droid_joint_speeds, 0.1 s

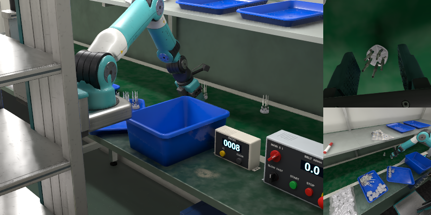R joints -21 62 89 13 2 23, 805 60 45, 50 -4 -87, -9 -100 0, 54. Torso joints 681. Camera -504 -1257 726, 61 71 -36, 76 -66 -2

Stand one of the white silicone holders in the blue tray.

[0.02, 0.04, -0.08, -0.01, 0.04, -0.02, 0.42, 0.000]
